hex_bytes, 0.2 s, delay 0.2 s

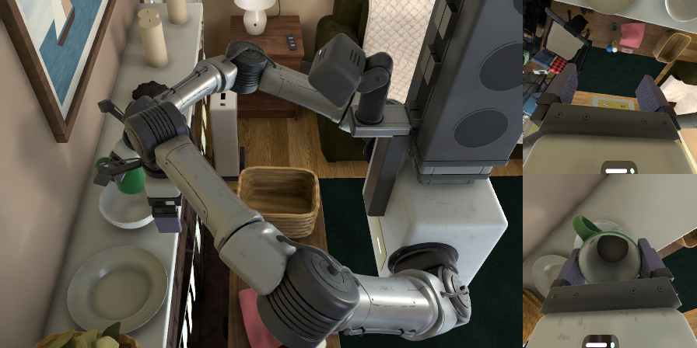R -297 801 739, -44 88 19, 44 3 90, 79. L -153 676 524, 0 100 0, -2 0 100, 94. Base. Camera 2383, 0 75 66, 100 0 0

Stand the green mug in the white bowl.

7E37D97F07E87F481F359800800800800800800000800800800
